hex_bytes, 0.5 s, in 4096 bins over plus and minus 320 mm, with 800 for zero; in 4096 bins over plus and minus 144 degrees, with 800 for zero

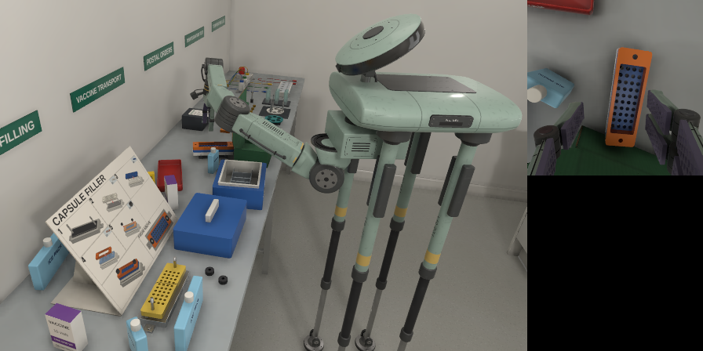R -191 648 1614, -8 99 6, -30 -8 95, 64. Base. Camera 820, 3 48 88, 100 -6 0

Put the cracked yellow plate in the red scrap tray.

A2852E7177248B1774781800800800
